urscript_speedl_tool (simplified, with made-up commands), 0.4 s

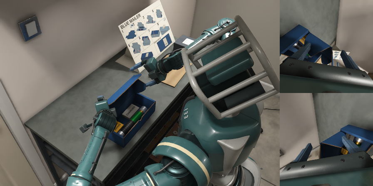R 8 792 905, -74 64 22, 61 77 -18, 100. L -140 790 693, -15 59 80, -24 -80 55, 100. Base. Camera 979, 1 70 71, 100 -1 0

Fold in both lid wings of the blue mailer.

right: speedl(in_tool([-0.006, -0.003, 0.002, 0.00, 0.00, 0.00]), a=5)
right: rq_move(24)
left: speedl(in_tool([-0.015, 0.004, 0.000, -0.08, -0.65, 0.25]), a=5)
left: rq_move(23)
set_base([0.000, 0.000, 0.000])
